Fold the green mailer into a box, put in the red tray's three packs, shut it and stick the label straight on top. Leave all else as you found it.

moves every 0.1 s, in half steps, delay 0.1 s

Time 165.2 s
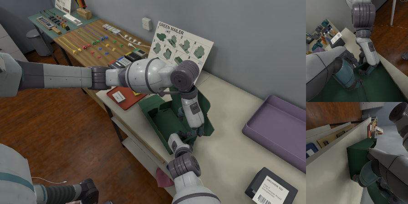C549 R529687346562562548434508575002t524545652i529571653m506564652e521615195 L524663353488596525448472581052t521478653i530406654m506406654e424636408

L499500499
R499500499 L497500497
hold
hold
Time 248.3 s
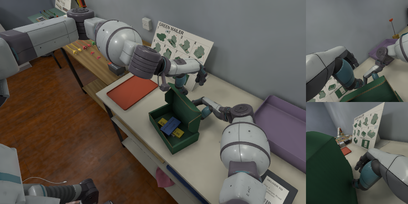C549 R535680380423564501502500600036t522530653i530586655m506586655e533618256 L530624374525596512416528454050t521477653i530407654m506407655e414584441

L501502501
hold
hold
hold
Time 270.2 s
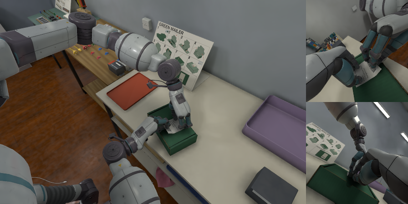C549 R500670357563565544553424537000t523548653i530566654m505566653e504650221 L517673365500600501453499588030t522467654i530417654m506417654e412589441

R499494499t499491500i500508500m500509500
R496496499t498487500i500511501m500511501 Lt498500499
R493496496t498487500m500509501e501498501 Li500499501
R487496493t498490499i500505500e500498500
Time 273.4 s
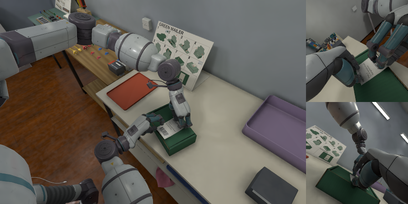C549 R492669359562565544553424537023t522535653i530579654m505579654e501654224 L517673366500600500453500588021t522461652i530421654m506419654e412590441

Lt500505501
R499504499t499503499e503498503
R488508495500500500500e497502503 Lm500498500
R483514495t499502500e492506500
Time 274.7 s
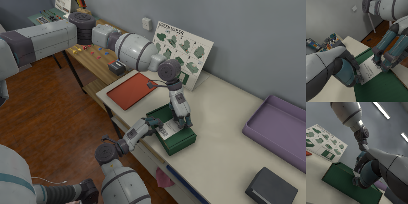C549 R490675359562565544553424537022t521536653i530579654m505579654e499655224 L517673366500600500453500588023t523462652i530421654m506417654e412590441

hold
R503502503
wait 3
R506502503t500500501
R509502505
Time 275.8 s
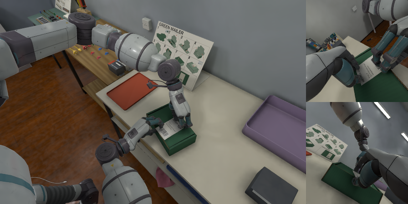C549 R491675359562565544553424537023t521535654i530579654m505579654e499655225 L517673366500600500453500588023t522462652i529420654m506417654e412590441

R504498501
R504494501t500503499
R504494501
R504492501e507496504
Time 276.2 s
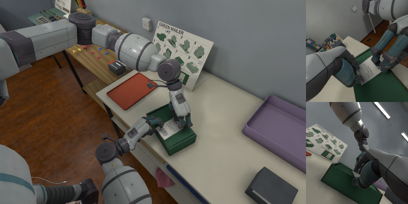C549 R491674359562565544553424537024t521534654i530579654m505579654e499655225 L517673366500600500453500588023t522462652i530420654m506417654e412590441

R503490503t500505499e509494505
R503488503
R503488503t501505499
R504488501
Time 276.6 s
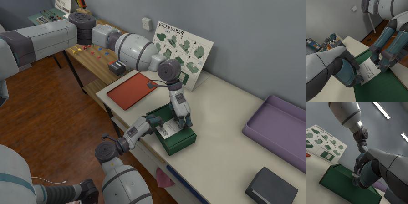C549 R491672359562565544553424537021t521537653i530579654m505579654e501654225 L517673366500600500453500588024t522463652i530420654m506417654e412590441

R506488503
R506490503
R503494503t501502499
Rt500498500
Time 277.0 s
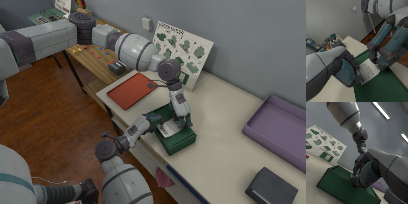C549 R492670359562565544553424537019t522540653i530579654m505579654e501654225 L517673366500600500453500588024t522463652i530420654m506417654e412590441

hold
hold
R510500504
R517500505
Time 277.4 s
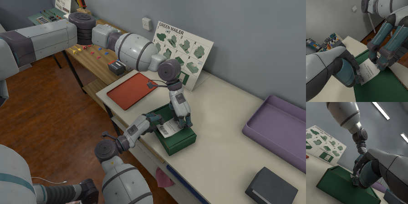C549 R492669360562565544553424537020t522538653i530579654m505579654e501654225 L517673366500600500453500588024t522463652i530420654m506417654e412590441

R518500498
R517500491
R515500487e512486484
R515500484
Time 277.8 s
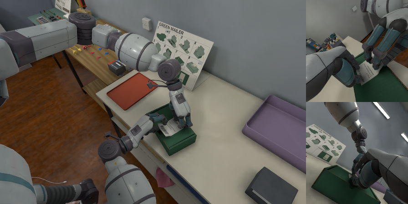C549 R496669359562565544553424537021t522538653i530579654m505579654e502652224 L517673366500600500453500588024t522463652i530420654m506417654e412590441

R515500484
R512502487
R508502491
hold
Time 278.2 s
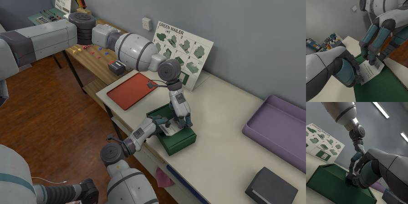C549 R498669355562565544553424537021t522538653i530579654m505579654e504650220 L517673366500600500453500588024t522463652i530420654m506417654e412590441

hold
hold
R500502500t500502500i500498500m500497500
R499504499t500503500i500496500m500495500
R499504499
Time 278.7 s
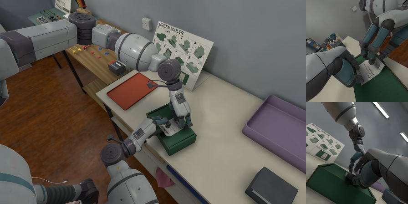C549 R498669355562565544553424537019t522538653i530578654m505578654e504649219 L517673366500600500453500588024t522463652i530420654m506417654e412590441

R497504497t500503500i500496500m500495500
R496504499i500496500m500495500
R496504499t500503500i500496500m500495500 L497508503
R499504499i500496500m500495500 L493490510
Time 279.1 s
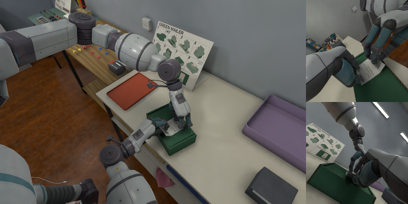C549 R497670354562565544553424537010t522542653i530573654m505571654e504650219 L517673366500600500453500588024t522463652i530420654m506417654e412590441

R499504499t499503500i500496500m500495500 L487472520
Rt499503500i500496500m500495500 L477474536t500502500
Rt500503501i500495500 L467490548i500499500e455490519
Rt500503501i500495500 L464500554e453494519
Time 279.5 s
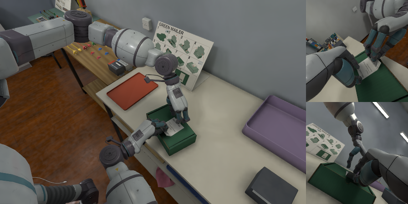C549 R497671354562565544553424537001t521545653i530568655m505565655e503650218 L513669371500600501453500588029t521466653i530418655m506417654e408588443

Rt500504500 L467502554e453496516
R500502500t500506500 L469514548e458502513
Rt501505498i499498499m501498499 L475518539
Rt501508497i499495498m501496498 L484524523
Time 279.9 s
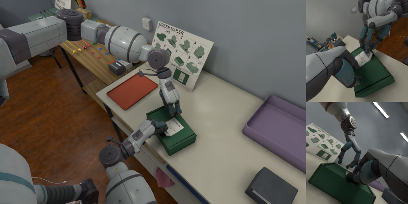C549 R497671354562565544553424537000t521547654i530566655m505565655e503650218 L506671382500600500453500588030t521467653i530417655m506417654e397587447

R500498500t501510496i499493497m501495498 L496518510
R503490500 L501512501
R506482503e509494505 L501506499
R507478504i500495498e513492507
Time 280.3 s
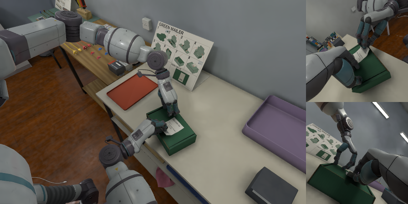C549 R497669354562565544553424537000t521547653i529564654m506564655e503650218 L505673384500600500453500588030t522467653i530417654m506417654e395589447

R509480505 Lt500500501
R509480505
R507478504 Lt499500501
R503486503
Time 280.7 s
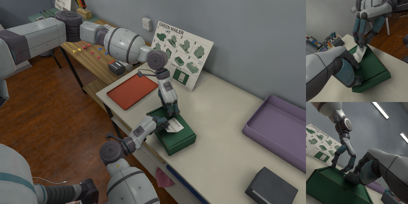C549 R499665355562565544553424537000t521547653i530564654m506564655e505649220 L505673384500600500453500588029t522466653i530417654m506417654e395589447

hold
Lt498503500
hold
R500498500
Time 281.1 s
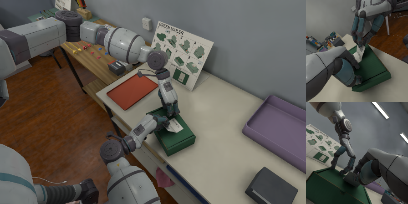C549 R499664356562565544553424537000t521547653i530564654m506563655e506648220 L505673384500600501453499588028t522466653i530417654m506417654e395589447

R503496503 L499510501t498503500
R509494505 L499512501t498503500
R512492508
R512492508 Lt497504501
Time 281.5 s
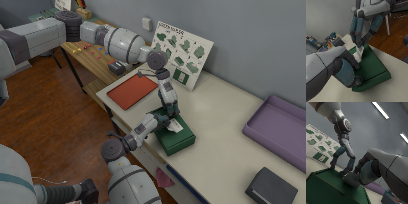C549 R501663356562565544553424537000t521547653i530564654m506563654e506648220 L505673384500600500453500588029t522466653i530417654m506417654e395589447

R512490508 L499512501i501499501
R512490508e510492507 Lm500500501
R510490507e510492507 Li501498501
R507490504e507494504 Lt497504500
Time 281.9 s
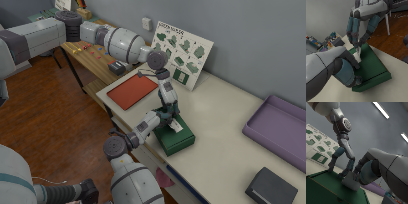C549 R503661358562565544553424537000t521547653i530565654m506563655e508647221 L505673384500600500453500588029t522467653i530418655m506417654e395589447

R503490503
R500490500 Lt497504500
R500498500 Li500497500
hold
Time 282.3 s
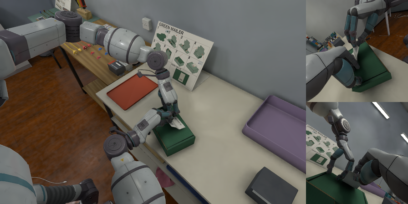C549 R503659358562565544553424537000t521548653i530565654m506563655e509646222 L505673384500600500453500588030t521468653i530418655m506417654e395589447

hold
hold
R496498507500512500500
R491498510500522500500 Lt499502501i499498501
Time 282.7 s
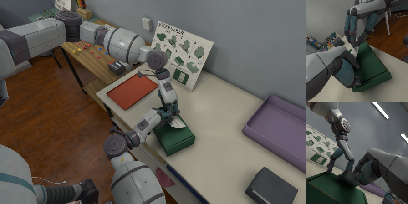C549 R504659358563565543553424536000t521548653i530565654m506563655e509646222 L505673384500600500453500588031t521468653i530417654m506417654e395589447

R486508506500518500500
R486520498 Lt499501501
R487528493e491506498 Lm500499500
R488528495
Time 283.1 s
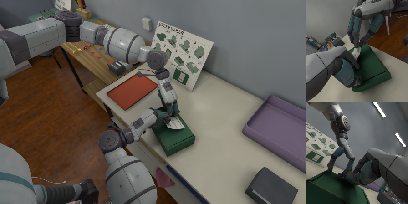C549 R500661358567565537557424531000t521548653i530565654m506563655e503653228 L505673384500600500453500588030t520467653i530416655m506417655e395589447

R490528496 Lt500502500i500499500
R491532498 Lt500502500
R494532497
R496530499 Lt501502500m500501500
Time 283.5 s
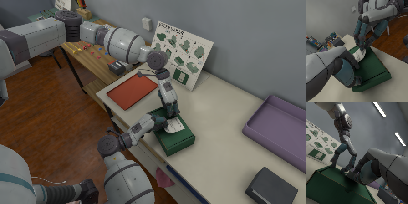C549 R498668357567565537557424531000t521548653i530565654m506563655e501654227 L505673384500600500453500588031t520467653i530416655m506416654e395589447

R497518500
hold
Li500499500
hold
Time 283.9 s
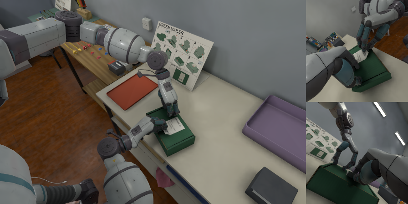C549 R498671357567564537557424531000t521548653i530564654m506563655e499656227 L505673384500600500453500588031t521468653i530416655m506417654e395589447

L499510501
R503502500499498501500e510492498 L500490500i499500500
R506502500500496500500 L503470494t501501500
R506498500500496500500 L509466476500502500500t501499500i500501500
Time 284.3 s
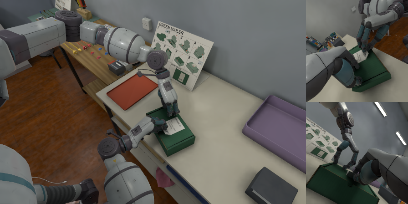C549 R498671357566565537557424532000t521548653i530565654m506563655e500655226 L505671384500600500453500588032t521469653i529416655m506417654e395589447

R504500498500496500500 L512482457e529490495
L516496447500502500500t500498500e536496490
L518500445500502500500e538500489
R501500501 L519500447500502500500e538502486
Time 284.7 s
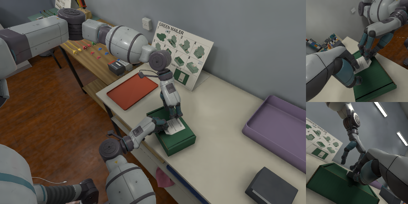C549 R499671357566565539556424533000t521548653i530565654m506563654e502654225 L508668375500600501454500589030t522467653i530417655m506417654e400586447

L518504448e536506484
L515514457499502499500e529510486
L509528467
L504532484
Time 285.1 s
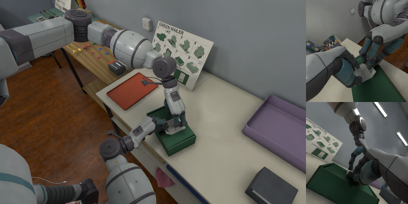C549 R499671357566565539556424533000t521548653i530565654m506563654e502653225 L511670365500600500456500590030t522467653i530417655m506417654e408587443

L501528496500500500500
L497518500
L497514500m500499500
hold
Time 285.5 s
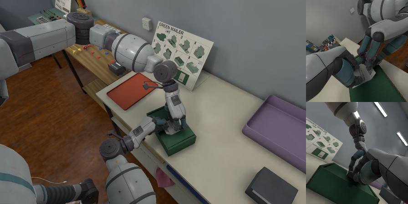C549 R499671357566565539556424533000t521548653i530565654m506563654e502653225 L512673363500600500456500590030t521467653i530417654m506417654e410590442

L499514501
hold
hold
Rt500504499i500497499m500498499
R501498501t499500500i500499500m500499500
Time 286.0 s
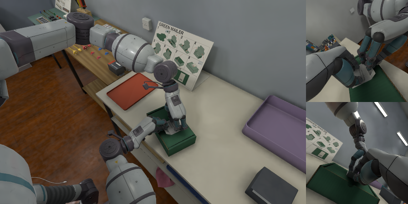C549 R499671357566565539556424533000t521547653i530565654m506563655e502653225 L512673363500600500456500590030t522467653i530417654m506417654e410590442

R503496500t500499500i500501500m500501500 Lm500499501
R504496501 Li500499500
R504496501t500500499i500502500m500502500
R504496501t500499499i500502500m500502500
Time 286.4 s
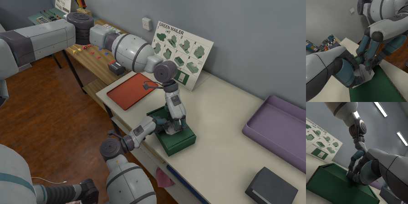C549 R499670357566565539556424533000t522545654i530565654m506564654e502653225 L512673363500600500456500590030t522467653i530417654m506417654e410590442

R503496503t500496499i500506500m500506500 Lt499500500i501499501
Rt500492500i500510500m500511500
Rt500490499i500511500m500512500
R501500499t500491499 Lm500498501
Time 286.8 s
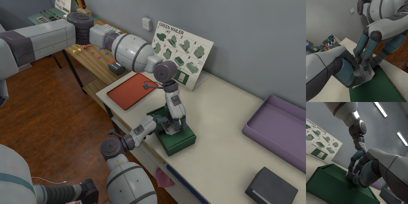C549 R500670358566565539556424533013t521539653i530573654m506572654e502653225 L512673363500600500456500590030t522467653i530417655m506417654e410590442

hold
Rt499498500 Li500498500
R500500500
R499500499t498501501 Lm499498501
